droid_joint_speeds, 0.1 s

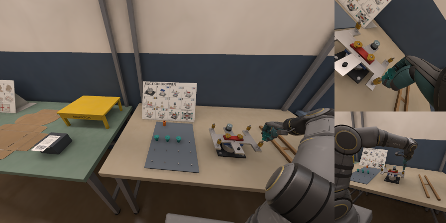R joints 36 9 -10 87 32 61 -57, 440 -257 162, 0 0 -100, 100 2 0, 5, tips 13 27 104, 13 52 105, 6 38 53. Torso joints 400. Base. Camera 27 167 562, 82 9 -57, 11 -99 0

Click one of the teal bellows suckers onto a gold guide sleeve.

[0.06, 0.00, 0.00, 0.07, 0.17, -0.01, -0.10, 1.00, 0.000, 0.000, 0.000, 0.000, 0.000, 0.000, 0.000, 0.000, 0.000, 0.000, 0.000, 0.000, 0.00]
